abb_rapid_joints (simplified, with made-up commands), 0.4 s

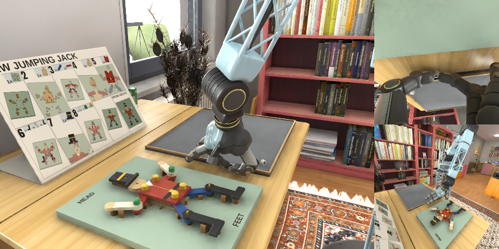R joints -17 59 -22 106 -2 32 55, 614 -100 12, -24 -35 -91, 65 -75 12, 7, tips 0 -17 158, 30 120 160, 0 13 160, -30 119 162. Torso joints 660. Base. Camera 931 579 421, -25 -90 -35, -96 28 -1
MoveAbsJ [-16.7,59.1,-21.6,106.1,-2.1,32.3,55.5], v10, fine, tool0;
g_MoveTo 7.1;
Set_thumb [0.0,-17.2,157.8];
Set_index [30.3,120.3,160.5];
Set_middle [0.0,13.3,160.0];
Set_ring [-30.3,118.7,161.9];
Set_torso [660.3];
Set_base [0.0,0.0,0.0];

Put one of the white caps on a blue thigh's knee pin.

MoveAbsJ [-16.9,58.2,-21.8,106.4,-2.2,32.8,55.3], v30, fine, tool0;
g_MoveTo 3.3;
Set_thumb [0.0,-15.2,156.7];
Set_index [30.3,114.3,165.3];
Set_middle [0.0,11.9,159.2];
Set_ring [-30.3,115.5,164.3];
